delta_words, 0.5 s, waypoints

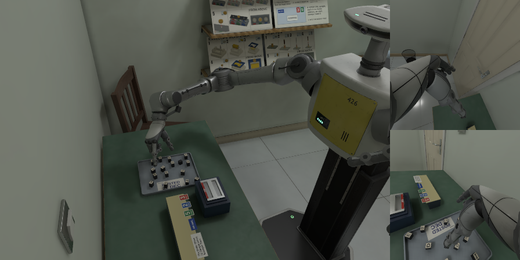R -129 796 868, 31 91 -27, -53 -7 -84, 74, tips 9 -10 133, 17 112 134, 7 47 81, -11 43 71. L 291 356 302, -75 66 3, -20 -27 94, 104, tips 9 10 133, 25 -112 135, 6 -113 135, -11 -113 131. Base. Camera 939, 0 61 80, 100 0 0

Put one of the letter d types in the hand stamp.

R right 18 down 13 near 9 tipnear 3 cw 4 tipright 12 open 1t500500500m500500500r500500500 L right 0 B500500500
